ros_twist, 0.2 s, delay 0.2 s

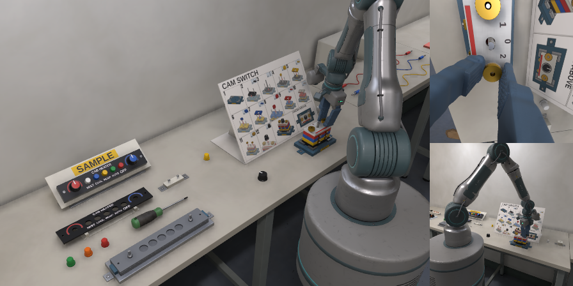R 456 -258 92, 13 -1 -99, 98 -16 13, 24. Base. Camera -475 775 956, 69 -42 -59, -52 -86 0

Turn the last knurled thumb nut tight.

twist: {linear: {x: -0.001, y: -0.004, z: 0.000}, angular: {x: 0.02, y: -0.01, z: -0.16}}
gripper: {position: 0.018}
cmd_vel: {linear: {x: 0.000, y: 0.000}, angular: {z: 0.00}}
